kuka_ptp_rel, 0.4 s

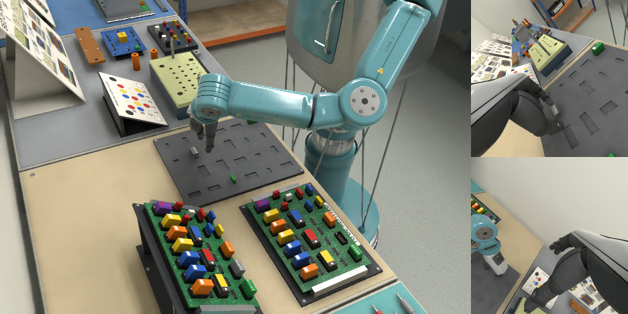R joints 122 2 -87 89 -101 92 -94, 468 70 392, 0 0 -100, 100 0 0, 96, tips 15 -12 123, 21 106 124, 4 106 125. L joints 51 28 -44 77 79 -80 -61, 506 147 65, 0 1 -100, 0 100 1, 20, tips 15 -22 124, 15 -72 125, 7 -44 74. Torso joints 332. Base. Camera 806 944 780, -32 -67 -67, -91 42 1

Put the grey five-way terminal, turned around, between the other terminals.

L: PTP_REL {A1 0.93, A2 -5.33, A3 -1.49, A4 -7.57, A5 -1.73, A6 2.74, A7 -2.87}
L: GRIP(20.0)
